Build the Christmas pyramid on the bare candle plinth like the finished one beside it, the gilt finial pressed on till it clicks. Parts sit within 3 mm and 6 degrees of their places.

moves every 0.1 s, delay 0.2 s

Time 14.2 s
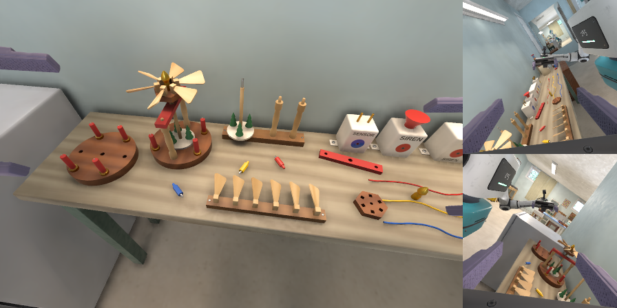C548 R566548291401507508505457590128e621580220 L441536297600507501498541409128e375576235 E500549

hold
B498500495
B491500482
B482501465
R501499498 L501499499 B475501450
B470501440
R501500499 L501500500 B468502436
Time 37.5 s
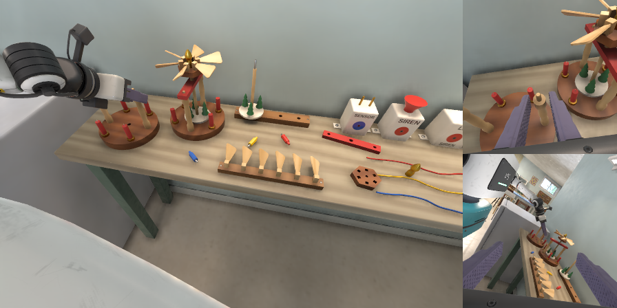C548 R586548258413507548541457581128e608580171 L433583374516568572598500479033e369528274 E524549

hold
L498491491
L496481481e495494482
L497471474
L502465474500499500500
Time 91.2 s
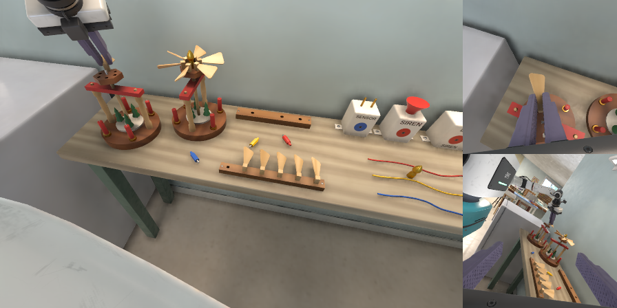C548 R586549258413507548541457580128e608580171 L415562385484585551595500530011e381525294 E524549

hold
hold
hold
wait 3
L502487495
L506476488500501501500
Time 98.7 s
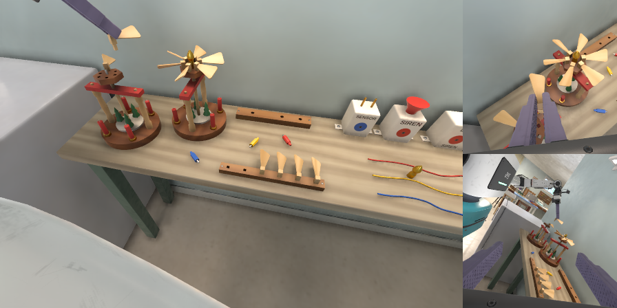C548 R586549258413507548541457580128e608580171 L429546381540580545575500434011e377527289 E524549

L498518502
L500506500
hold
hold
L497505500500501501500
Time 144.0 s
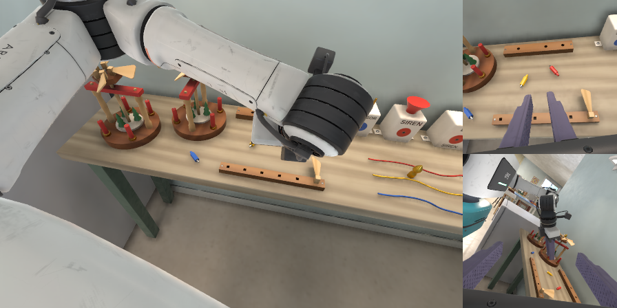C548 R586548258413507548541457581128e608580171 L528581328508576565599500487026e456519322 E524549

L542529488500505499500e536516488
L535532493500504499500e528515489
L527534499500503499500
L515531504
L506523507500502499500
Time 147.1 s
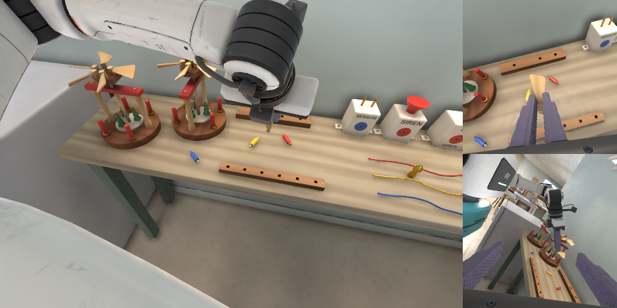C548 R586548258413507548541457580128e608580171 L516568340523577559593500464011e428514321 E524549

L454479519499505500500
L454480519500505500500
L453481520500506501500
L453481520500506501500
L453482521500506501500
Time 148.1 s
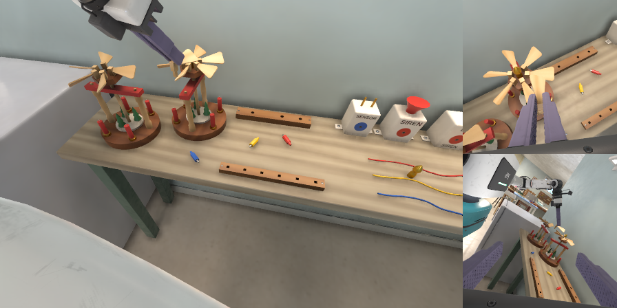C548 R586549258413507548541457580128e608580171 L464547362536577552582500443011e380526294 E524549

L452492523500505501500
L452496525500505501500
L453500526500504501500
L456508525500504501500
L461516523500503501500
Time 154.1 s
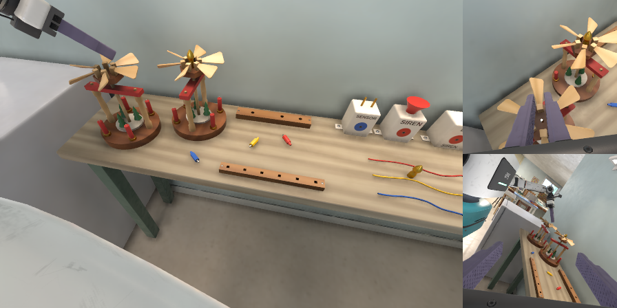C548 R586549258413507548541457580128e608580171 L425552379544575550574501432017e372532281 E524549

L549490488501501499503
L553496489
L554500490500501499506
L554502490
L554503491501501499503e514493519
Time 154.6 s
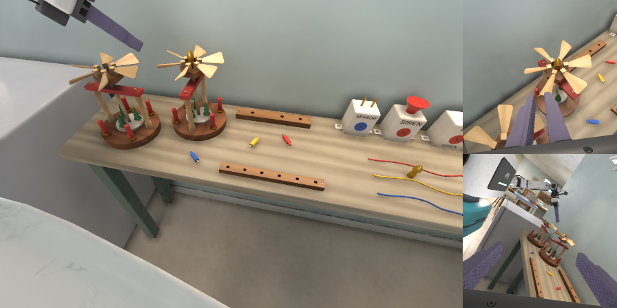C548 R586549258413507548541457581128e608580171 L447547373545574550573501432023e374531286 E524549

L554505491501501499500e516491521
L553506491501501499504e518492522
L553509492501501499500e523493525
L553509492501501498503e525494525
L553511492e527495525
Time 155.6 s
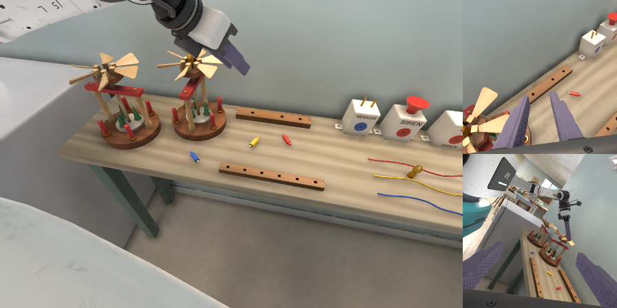C548 R586549258413507548541457581128e608580171 L506556364549571550571501430040e399524311 E524549

L550518493
L550519493501501499500e543501514
L550520492501501499500
L550520492
L549522493501501499500
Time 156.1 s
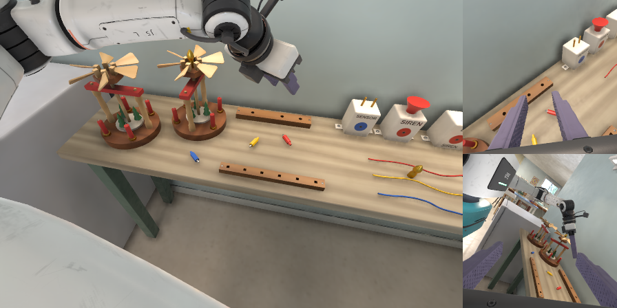C548 R586548258413507548541457581128e608580171 L537567359551569551570500429043e427525323 E524549

L548524493
L547525493501501498500
L547525493e543514497
L546526493e545513493
L546525493501500499500e544513490
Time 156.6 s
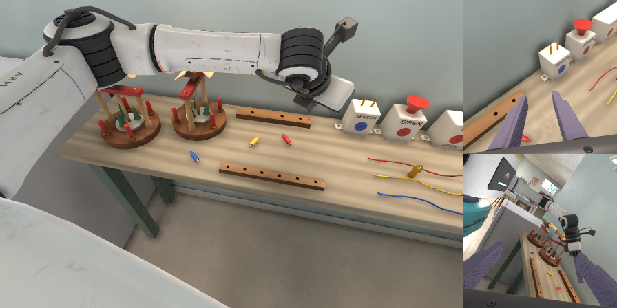C548 R586548258413507548541457581128e608580171 L561579356553568550569500428043e448531324 E524549

L541522494
L533515495501501499500
L518508498
hold
L500500501
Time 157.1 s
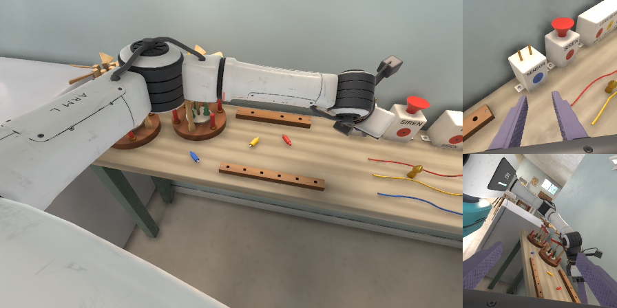C548 R586549258413507548541457581128e608580171 L583590352554567551569500427043e471537319 E524549

hold
B500500499
B500500489
B500500472
R501500499 L501500499 B500500455
L502500498 B500500445
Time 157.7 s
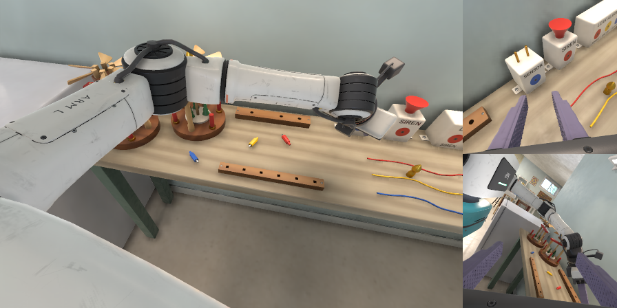C548 R586548258413507548541457581128e608580171 L583590352554567551569500427043e472538318 E524549

R500500499 B500500442
B500500447
B500500459
L499500501 B500500477
hold
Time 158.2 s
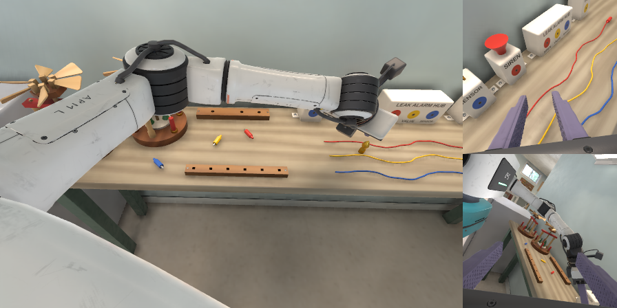C548 R586548258413507548541457580128e607580169 L584591352554567551569500427043e474538319 E524549

R499500502 L498500502
hold
R500500500
hold
hold
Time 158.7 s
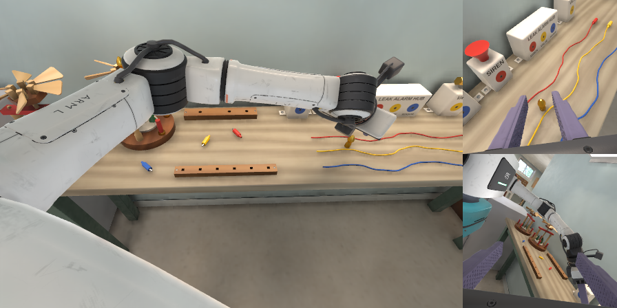C548 R586548258413507548541457580128e608580171 L583590352554567551569500427043e472538319 E524549

hold
L504511504
L508523508499500501500
L510527510
L509525509500500501500
L507522507
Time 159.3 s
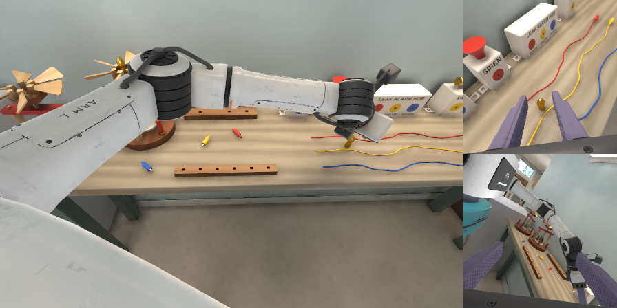C548 R586548258413507548541457581128e608580171 L585597355553568550569500427043e476542316 E524549

L506519505500500500500
L504510504
L501503502
hold
hold
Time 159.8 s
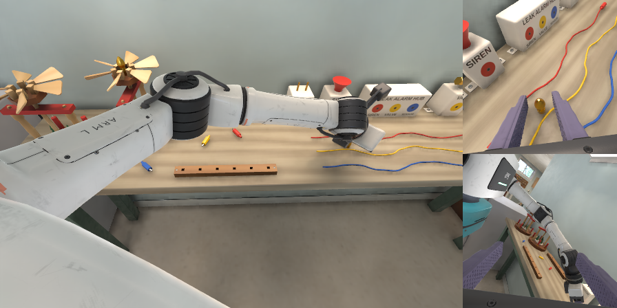C548 R586549258413507548541457581128e608580171 L589606358553568550569500427043e480547314 E524549

hold
L499500500
L499500500499500499460
L500500500499500499460
L500500500500500500460
hold
L500500500500500500460
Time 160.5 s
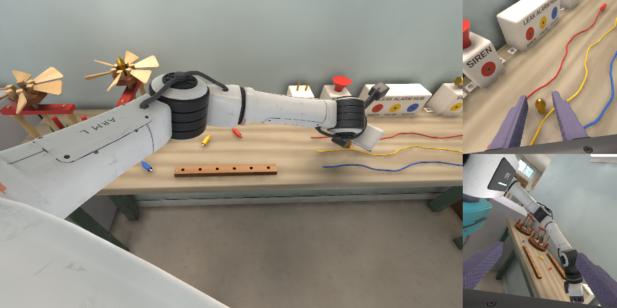C548 R586548258413507548541457581128e608580171 L589606358554568550569499427043e479547314 E524549

L500500500500500500480
L499497500
L496485501500499500500
L491471502500498500500
L479464503500497500500
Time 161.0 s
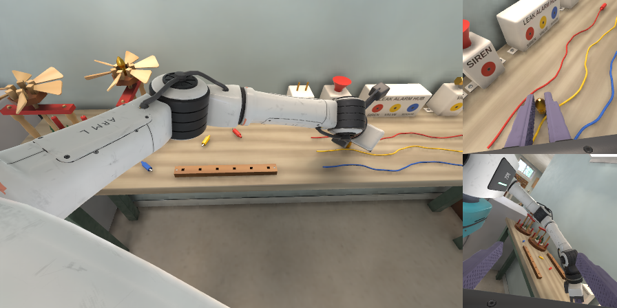C548 R586549258413507548541457581128e608580171 L588605358553568550569499427018e478545315 E524549

L467463504500495500500
L458465505500494500500e464476516
Re500500500 L455469506500494500500
L452472506499494501500
L450473506499493501500
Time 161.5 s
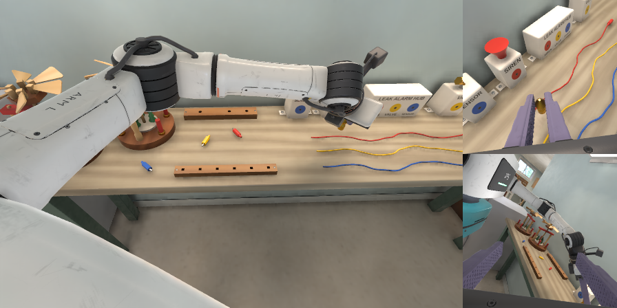C548 R586548258413507548541457580128e608580171 L575586359550567554574499432018e466535321 E524549

L449477507500492501500
L450477507500492501500
L449478507499492500500
L448480507499492500500
L447480507500492501500
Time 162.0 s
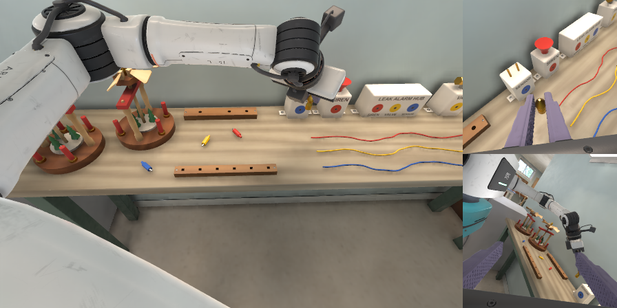C548 R586549258413507548541457581128e608580171 L545572363542568560582499443018e439527324 E524549

L447481506500492501500
L446482507500491501500
L446483507499491501500
L446484507499491500500e462493486
L446485506500491500500
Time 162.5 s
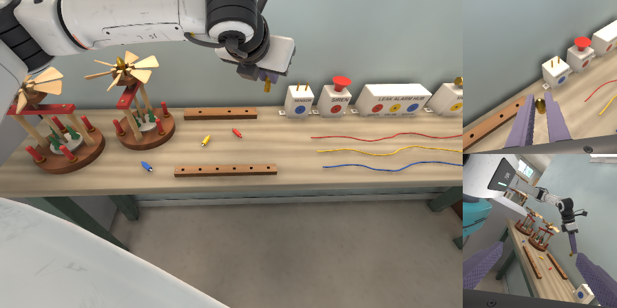C548 R586548258413507548541457580128e608580171 L516561367532568566590500457018e418523320 E524549

L446485506500492501500
L446485507500492501500
L446487507499491500500
L446487507500491500500
L445488506500492501500
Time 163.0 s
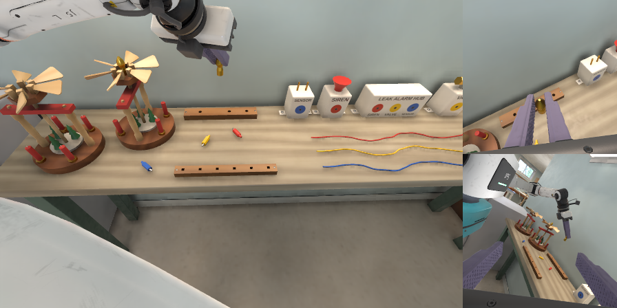C548 R586548258413507548541457580128e608580171 L490553370523568570595500470018e401523312 E524549

L445488506500493501500
L445490506500493500500
L445490506500492500500
L445491506500493501500
L445491507500493501500
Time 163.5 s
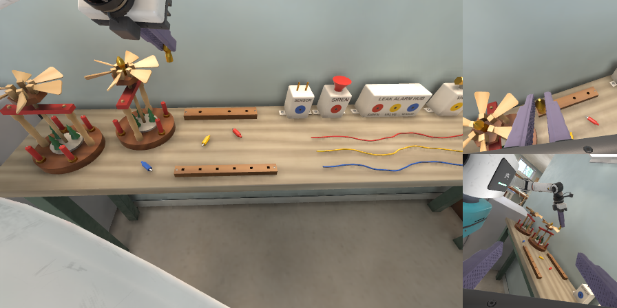C548 R586548258413507548541457580128e608580171 L459547373512568572599499484018e385526299 E524549

L445491506500494500500
L447491506500494500500
L453491505500495500500
L463492504500496501500
L479495502
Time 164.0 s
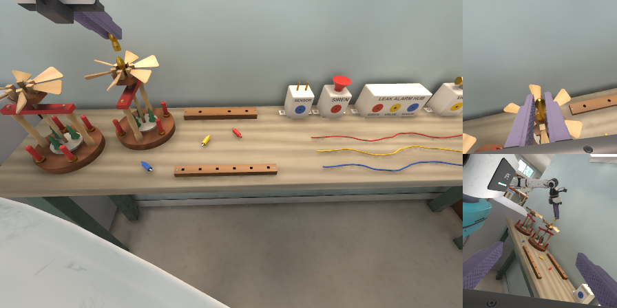C548 R586548258413507548541457580128e608580171 L427541377503568573600499497018e374531284 E524549

L493498501
L500500500500500500500
L501500500
B500500501
B500500511
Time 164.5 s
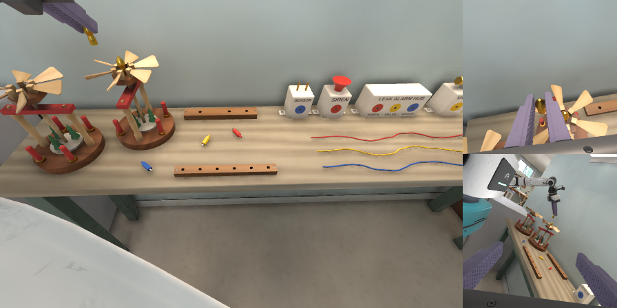C548 R586548258413507548541457581128e608580171 L419539377501568573600500499018e373531282 E524549

B500500528
R499500501 L498500500 B500500544
B500500555
B500500558
B500500553
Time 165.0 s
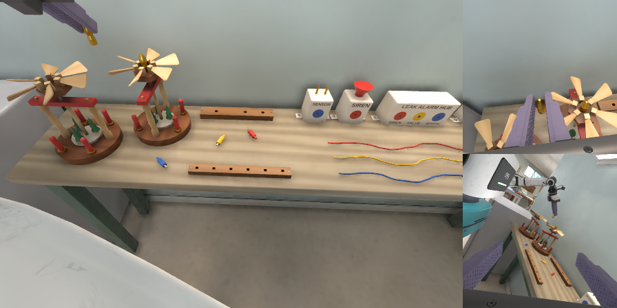C548 R586548258413507548541457581128e608580171 L419539377501568573600500499018e372531282 E524549

B500500541
B500500523
L501500500
R501500499 L502500500
hold
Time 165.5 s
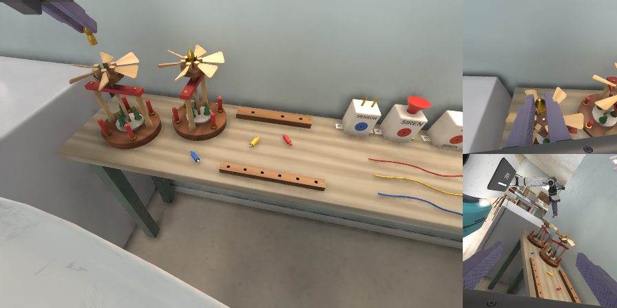C548 R586548258413507548541457581128e608580171 L419539377501568573600500499018e373531282 E524549

hold
hold
L500512500
L500522500
L500517500
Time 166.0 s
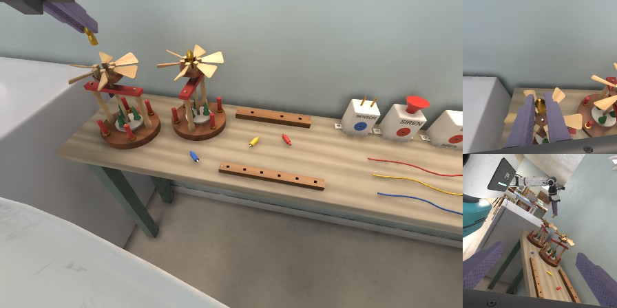C548 R586548258413507548541457580128e608580171 L419541378501568573600500499018e372531282 E524549

hold
hold
hold
L498508500
L497515500
L497518500500500499500
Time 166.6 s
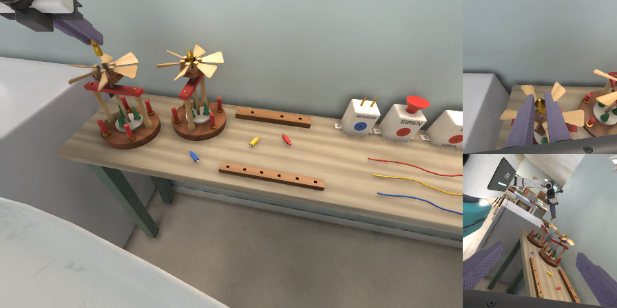C548 R586548258413507548541457581128e608580171 L419546378501568573600500499018e371532279 E524549

L497517500
L498513500
L500508500
L500505500
L500505500
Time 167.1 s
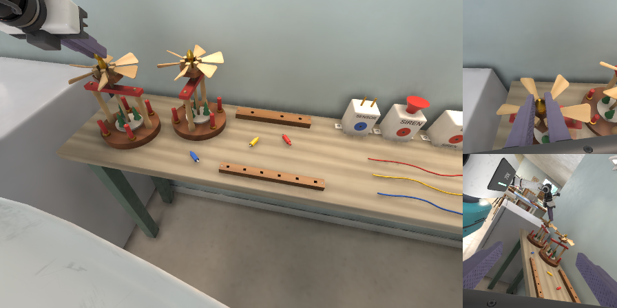C548 R586548258413507548541457581128e608580171 L418554378501568573600499499018e370533275 E524549

hold
hold
L500500500
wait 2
L500503500
L500505500500500500515
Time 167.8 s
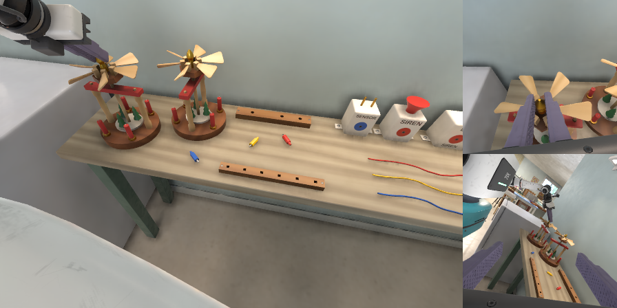C548 R586548258413507548541457581128e608580171 L418556378501568573600499499018e369533275 E524549

L500504500
hold
hold
hold
hold
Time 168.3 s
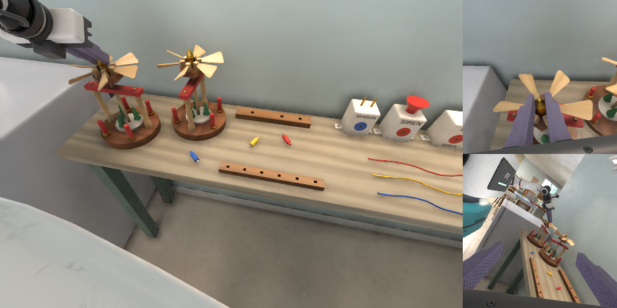C548 R586548258413507548541457581128e608580171 L418557378501568573600499499032e369533275 E524549

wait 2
L500493499493500500500
L500486497486500500500
L501486496484500500500
L500489496484500501500
L500493497483500501500
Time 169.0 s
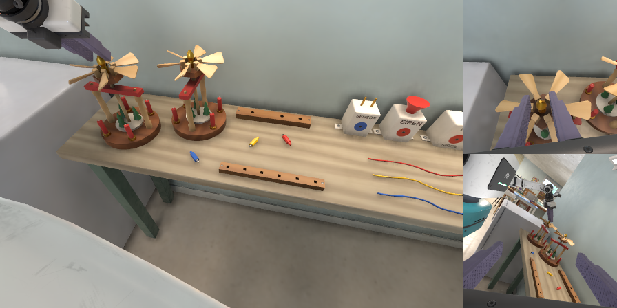C548 R586548258413507548541457580128e608580171 L418554377501577563600499499033e373531283 E524549

L501496499483500501468
L500499500484500501500
L499501500484500500500
L500502500484499500500
L500502500484499501500e523487521
